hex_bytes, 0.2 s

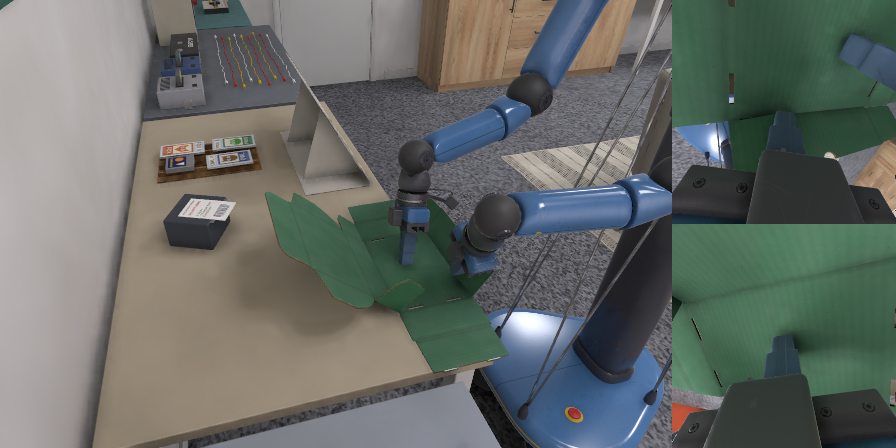R 146 675 803, -7 93 -35, -23 33 92, 0. L 245 651 740, -7 90 44, -24 -44 86, 0. Base. Camera 1492, -1 58 81, 100 1 0

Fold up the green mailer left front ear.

800800800800800800FFB89082166B89798C81EFF1800800800
